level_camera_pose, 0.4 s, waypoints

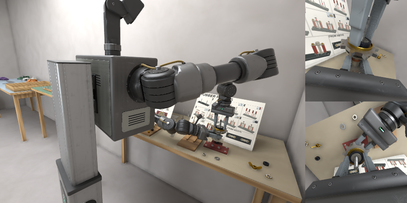R 398 343 779, 0 100 -1, -76 0 65, 42. L 399 405 779, 98 17 -9, -9 0 -100, 24. Base. Camera 488, 1 27 96, 100 -5 0
R599586445500600499424500565042 L600601445598517491491500400024 B500500500

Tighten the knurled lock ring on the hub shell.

R599586445500600500448500585057 L600601445598517491491501400012
